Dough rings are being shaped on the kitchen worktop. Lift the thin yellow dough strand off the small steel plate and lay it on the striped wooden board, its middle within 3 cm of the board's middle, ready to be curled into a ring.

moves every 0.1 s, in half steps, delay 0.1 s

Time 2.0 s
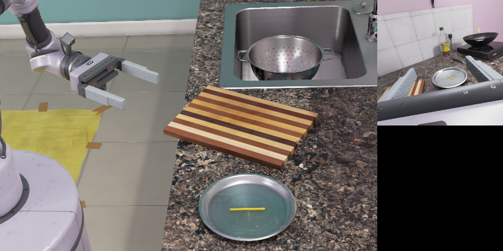C535 R468676531583507445445496417110e409601531

hold
R510502494496496503500
R526506482490492506460
R546512470485486515460
R562520461480480524460
R571526452480476533460
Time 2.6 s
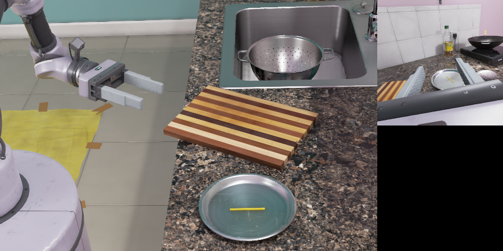C535 R476678527587509451453485413060e412599530

R579532447485474540500
R580538445495478547500
R576544443507482551500
R572546443515488551500
R568546446523494551500
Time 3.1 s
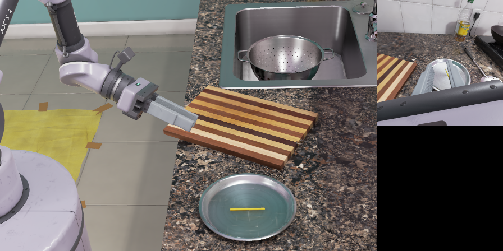C535 R497688512585542468482467407030e429584517

R566548449527496546500
R566552449529498543500
R563558450530500541500
R562562452529502538500
R555564457525500534500
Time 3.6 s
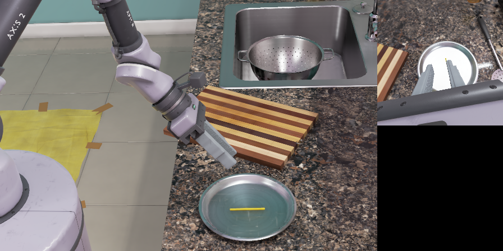C535 R515703498560578485493486401030e451575493

R546564466522498527500
R532562474518498521500
R523554483512500516500
R514542491506500510500
R509530496502500505500
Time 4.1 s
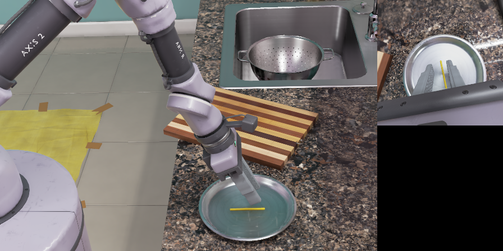C535 R525720490542591498495500400030e467583480

R505516498
hold
R500500500
hold
hold
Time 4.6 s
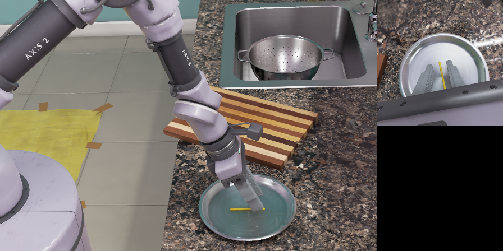C535 R526723490540592498495500400030e470587480

R500504500
R502508501
R502510501
R502510501
R502510501
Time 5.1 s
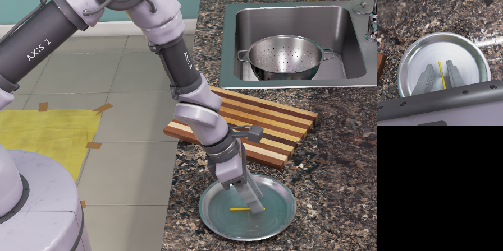C535 R526725490540592498495500400030e471588480

R500510500
R500512500
R500512500
R500512500
R500512500
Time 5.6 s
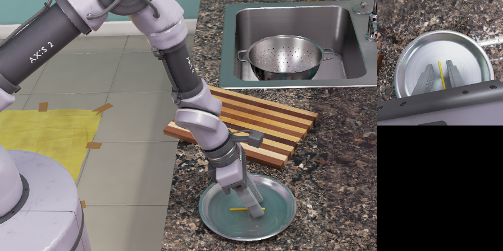C535 R526727490540591498495500400030e472590480

R500500500
hold
hold
hold
hold
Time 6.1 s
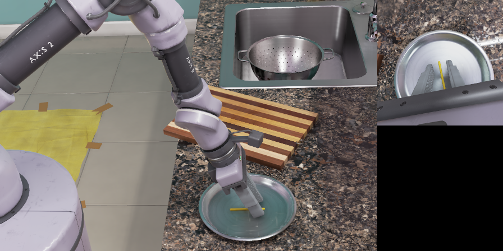C535 R526727490540591498495500400030e472590480

hold
R500500500500500500477
hold
hold
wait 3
R500500500500500500497
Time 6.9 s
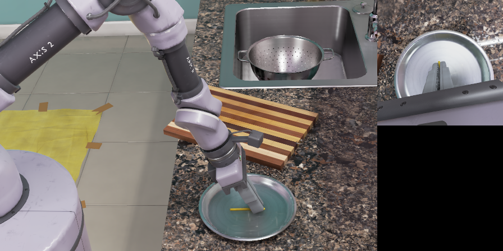C535 R526727490540591498495500400004e472590480

hold
R500500500500500500506
hold
hold
hold
hold
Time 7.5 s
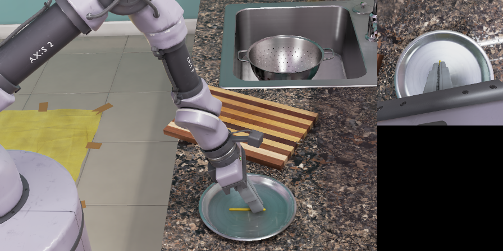C535 R526727490540591498495500400002e472590480

hold
R502486501501500498500
R503470504502498496500
R501454510503496495500
R502440517502494492500
R503442524502496492500
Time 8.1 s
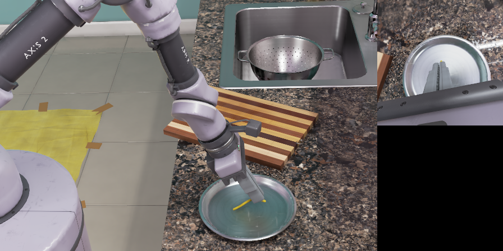C535 R526719492543590500497502400002e469585479

R503450529504496493500
R502464526503496495500
R501478519
R501490510
hold
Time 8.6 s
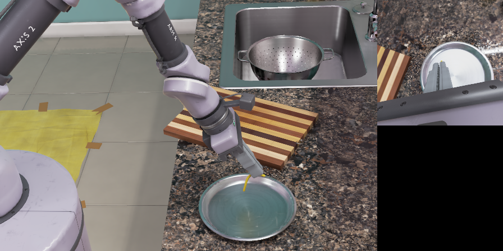C535 R527709498548588503500504400002e463578480

hold
R500500500501500498500
hold
hold
R499498520502494501500
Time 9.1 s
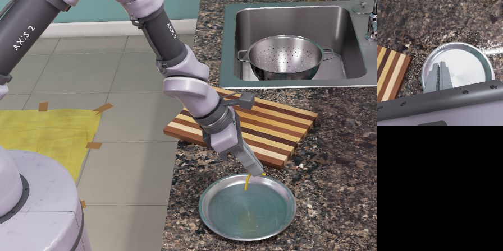C535 R527709498548587504500504400002e462577480

R496496541502486501500
R493492564504480502500
R491492579504474502500
R489492587504468502500
R487492591504466505500
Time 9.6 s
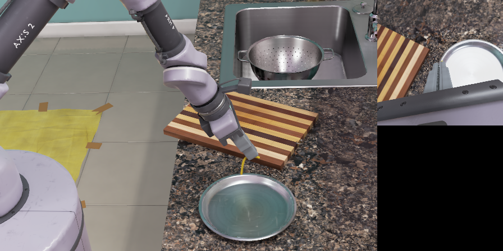C535 R525707513546588513517506402002e460577484

R487494591504466505500
R487494591503464504500
R489496592501464503500
R492496591501464503500
R495498590499466502500
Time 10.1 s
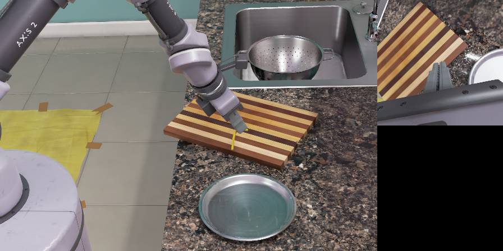C535 R521707537536589528548508413002e459580490

R496502591497466501500
R502510594496466500500
R509520593496466498500
R519532578497472496500
R528540563498478495500
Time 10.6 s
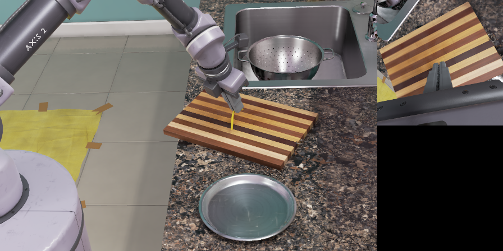C535 R521711561526590534572505431002e460590500

R530542550498484495500
R525542538497488496500
R522538527500492496500
R516530520502496496500
R511520513502498496500
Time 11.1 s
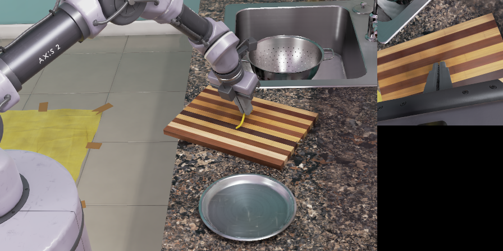C535 R527722572525590535580501441002e465608506

R507514508
hold
hold
hold
R500500500500500500528
hold
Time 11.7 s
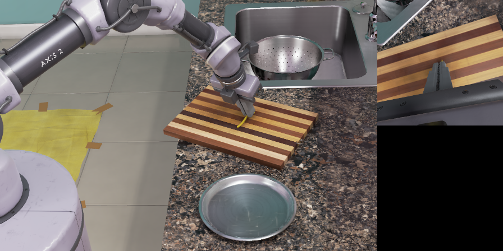C535 R529724573526590536581500441002e465612508

hold
hold
hold
hold
R500494500
R497484496
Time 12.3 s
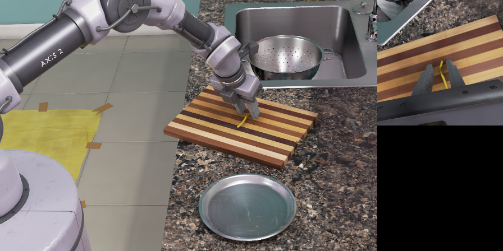C535 R529724573526590535581500441030e465612508

R494468490
R490450485
R485440478499502502500
R480436473
R478438470
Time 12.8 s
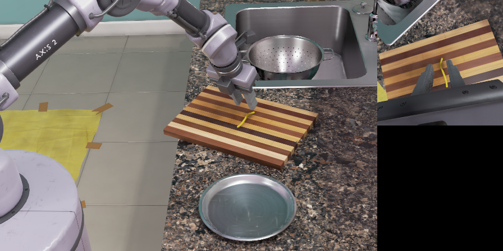C535 R526713570526590536580500441030e463601505

R476444469
R480456473496502503500
R485468481
R491482488499500502500
hold
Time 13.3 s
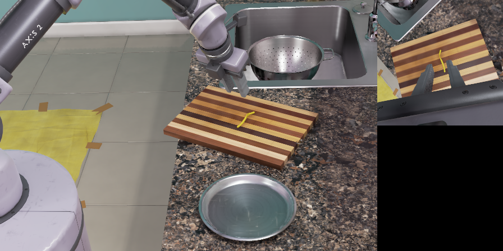C535 R521700563526590534580500439030e458586499

hold
hold
hold
R498500499
hold
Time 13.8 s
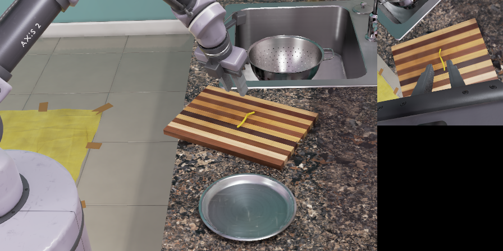C535 R521699562526590534580500440030e458586499

hold
hold
hold
hold
hold
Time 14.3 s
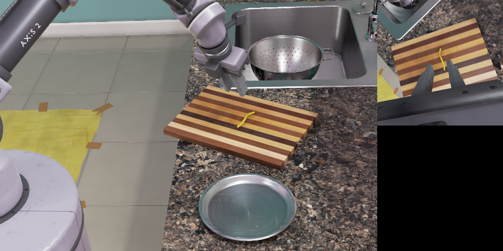C535 R520699562526590534580500440030e457585499

done
